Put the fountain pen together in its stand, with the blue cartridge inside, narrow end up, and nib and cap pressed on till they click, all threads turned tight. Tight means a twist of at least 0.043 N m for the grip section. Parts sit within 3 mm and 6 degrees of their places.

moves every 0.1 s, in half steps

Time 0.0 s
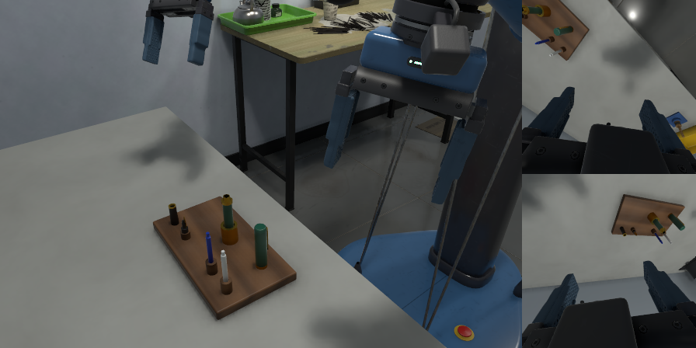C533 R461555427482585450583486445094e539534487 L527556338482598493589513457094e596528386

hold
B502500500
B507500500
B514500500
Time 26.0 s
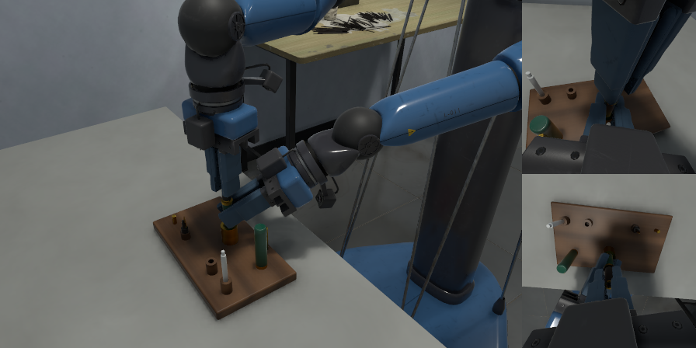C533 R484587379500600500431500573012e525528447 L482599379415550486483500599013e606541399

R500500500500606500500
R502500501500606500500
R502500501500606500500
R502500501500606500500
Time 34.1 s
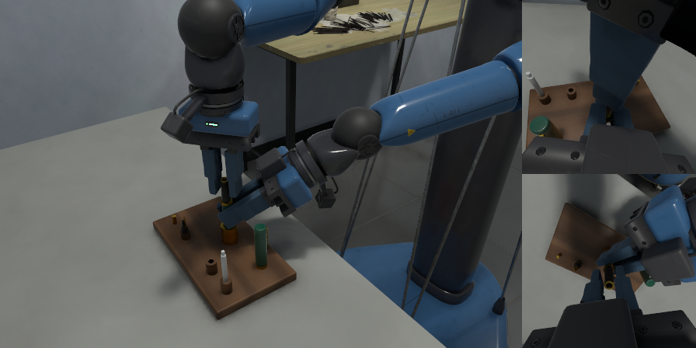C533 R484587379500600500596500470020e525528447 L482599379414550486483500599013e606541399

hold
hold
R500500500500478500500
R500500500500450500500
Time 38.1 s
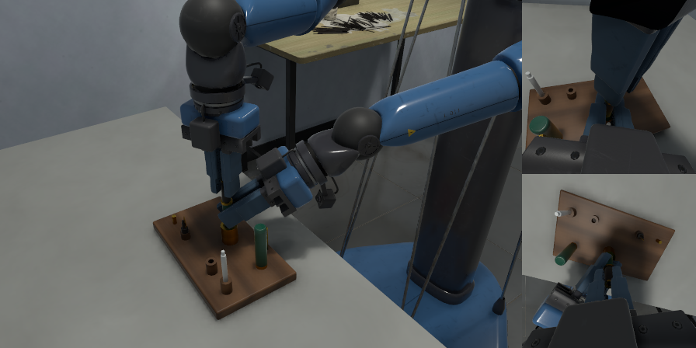C533 R484587379499600500418500557012e525528448 L482599379414550486484500599013e606541399

R502502501501606498500
R502502501501608498500
R502500501501608498500
R502502501501606498500
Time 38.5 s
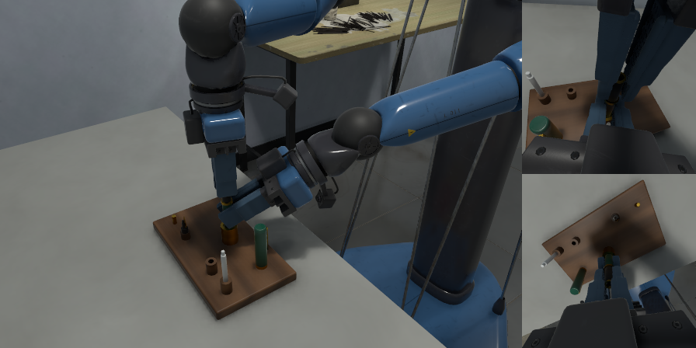C533 R484587379500600500486500599012e525528447 L482599379414550486484500599013e606541399

R502502501501606498500
R502500501500606500500
R502502501500606500500
R500502500501608498500
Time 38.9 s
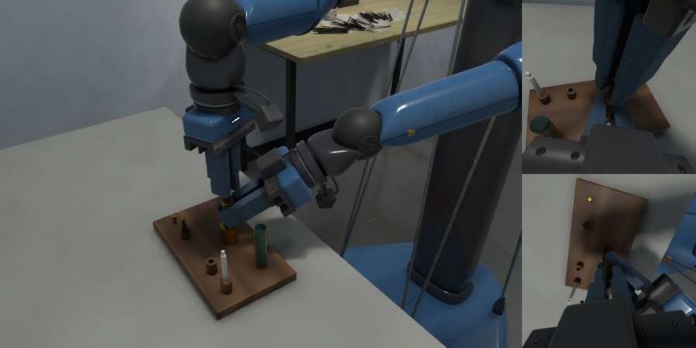C533 R484587379500600500562500578012e525528447 L482599379414550486484500599013e606541399

R500502500501608498500
R500502500500608500500
R499502502499608502500
R501502503500604500500
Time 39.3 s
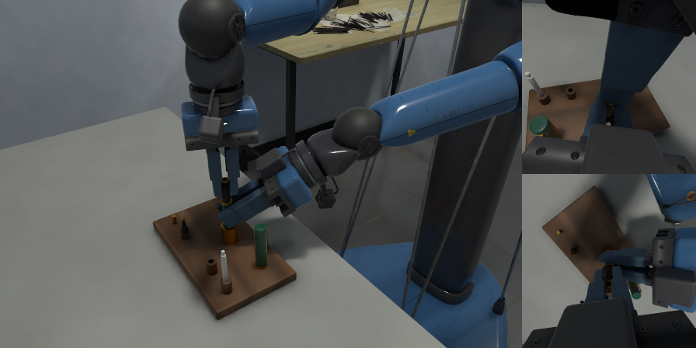C533 R484587379500600500600500508012e525528447 L482599379414550486484500599013e606541399

R502502501500584500500
R500502500500560500512 L500500500500500500523
R500500500500532500500
hold
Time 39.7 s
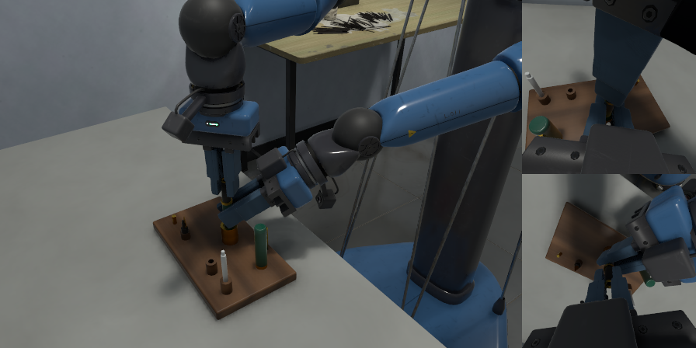C533 R484587379500600500596500471012e525528448 L482599379414549486484500599013e606541399

R500500500500502500500
hold
R500500500
hold
hold
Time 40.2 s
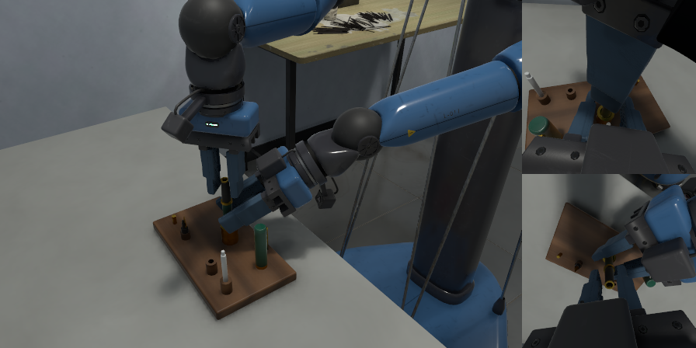C533 R484587379500600500596500471024e525528448 L482599379414550486484500599036e606541399

hold
hold
R500474500 L529482505
R498452499500498500500 L561466507501498498500
R490452502500486500500 L583468498508490484500
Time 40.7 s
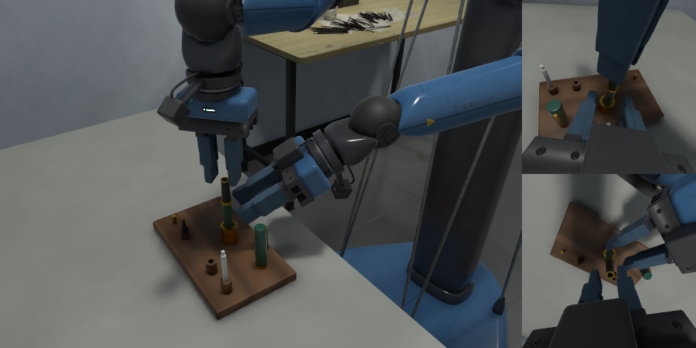C533 R483581379500600500596500473024e525528447 L490595380416552485482499598036e614541401

R478468505500472500500 L596476486515482469500
R458492504500458500500 L600486473516476463500
R442518505500450500500 L603494461517472460500
R442548505500440500500 L601500456516472459500
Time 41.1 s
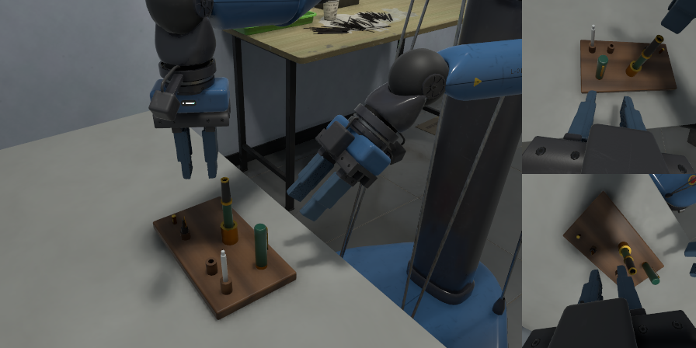C533 R475580380500600500600500501024e521526446 L510592374434572480466495594036e627540404

R448568506500434500500 L601504453515472460500
R464570505500438500500 L592504458510474465500
R481560502499448502500 L579502465508476470500
R490542502499464502500 L556502476506482478500
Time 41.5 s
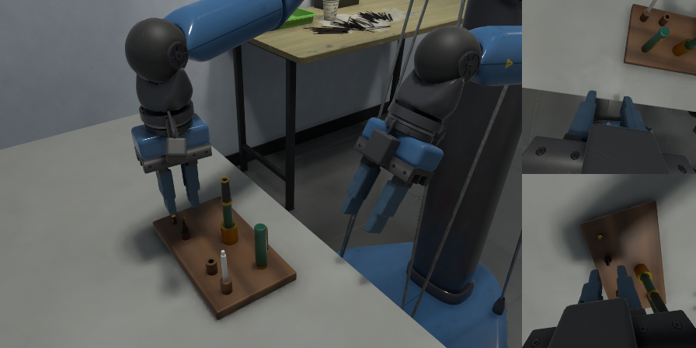C533 R467595381500600500589500545024e515521443 L530592366459588477448498585036e629540407

R496526503500480500500 L534502485503490486500
R498512499499490502500 L515500492
L502500496499498497500
L500500500
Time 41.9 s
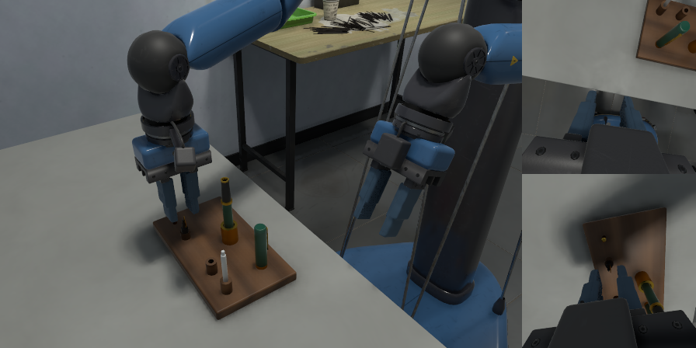C533 R466598381500600500584500554024e514521442 L535592364466591476444500583036e629540407

hold
hold
hold
R500506500501506498500
R500514500499512497500
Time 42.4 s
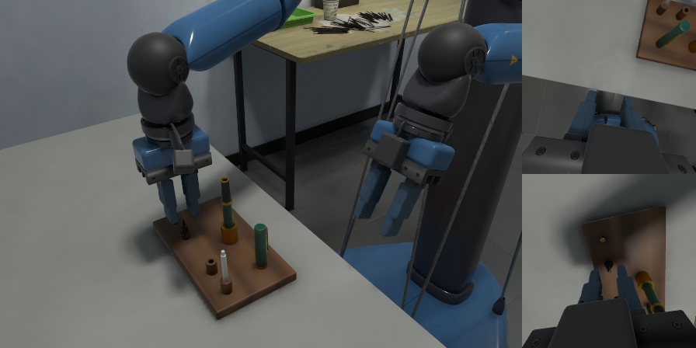C533 R466599381500600500586500551024e514520442 L535592364466591476444500583036e629540407

R498522499
R500528500
R500522500
R500514500499500502476
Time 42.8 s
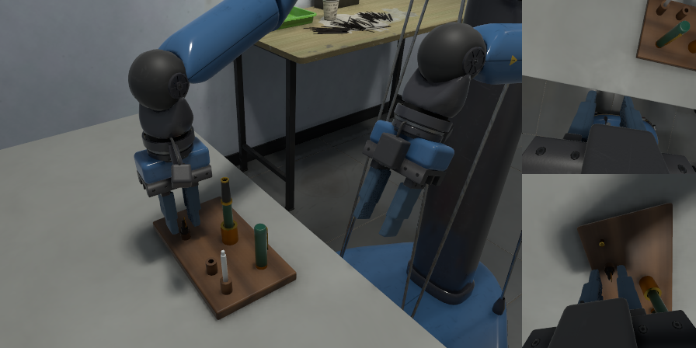C533 R466604381501600500587500549024e512518440 L535592364466591476444500583036e629540407

hold
R502504501
hold
hold
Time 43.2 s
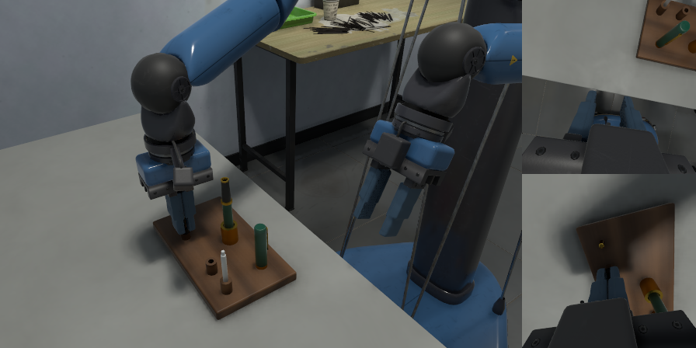C533 R466605381500600499587500549005e512518440 L535592364466591476444500583036e629540407

hold
hold
hold
hold
R500476500
